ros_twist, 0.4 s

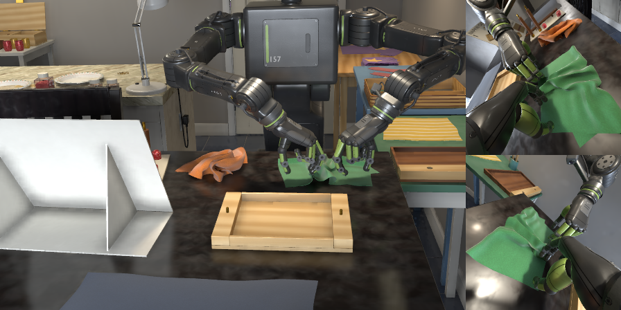R 521 37 948, -1 1 -100, -14 99 1, 43, tips 15 18 124, 24 75 125, 6 76 126, -10 41 66, -22 39 59. L 506 172 944, 0 1 -100, -31 95 0, 42, tips 15 -18 125, 24 -76 126, 6 -76 125, -10 -40 66, -21 -40 59. Base. Camera 1840 70 1482, -93 -14 -35, -13 99 -4

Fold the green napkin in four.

right_twist: {linear: {x: 0.000, y: 0.001, z: -0.058}, angular: {x: 0.00, y: 0.00, z: 0.01}}
right_gripper: {position: 0.043}
right_thumb: {thumb_x: 0.000, thumb_y: 0.000, thumb_z: 0.000}
right_index: {index_x: 0.000, index_y: 0.000, index_z: 0.000}
right_middle: {middle_x: 0.000, middle_y: 0.000, middle_z: 0.000}
right_ring: {ring_x: 0.000, ring_y: 0.000, ring_z: 0.000}
right_little: {little_x: 0.000, little_y: 0.000, little_z: 0.000}
left_twist: {linear: {x: -0.002, y: -0.002, z: -0.049}, angular: {x: 0.01, y: -0.01, z: 0.00}}
left_gripper: {position: 0.042}
left_thumb: {thumb_x: 0.000, thumb_y: 0.000, thumb_z: 0.000}
left_index: {index_x: 0.000, index_y: 0.000, index_z: 0.000}
left_middle: {middle_x: 0.000, middle_y: 0.000, middle_z: 0.000}
left_ring: {ring_x: 0.000, ring_y: 0.000, ring_z: 0.000}
left_little: {little_x: 0.000, little_y: 0.000, little_z: 0.000}
cmd_vel: {linear: {x: 0.000, y: 0.000}, angular: {z: 0.000}}
